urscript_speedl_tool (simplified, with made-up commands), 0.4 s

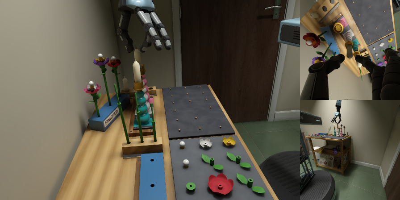R -63 178 752, -7 98 -19, 82 -5 -58, 31, tips 0 -28 175, 30 107 171, 0 26 177, -30 111 168. Base. Camera 1252, -4 46 89, 100 10 0

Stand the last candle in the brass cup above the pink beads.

speedl(in_tool([-0.014, -0.019, -0.148, -0.01, 0.00, -0.04]), a=5)
rq_move(196)
set_thumb([0.000, 0.000, 0.000])
set_index([0.000, 0.028, -0.023])
set_middle([0.000, 0.000, 0.003])
set_ring([0.000, 0.017, -0.015])
set_base([0.000, 0.000, 0.000])
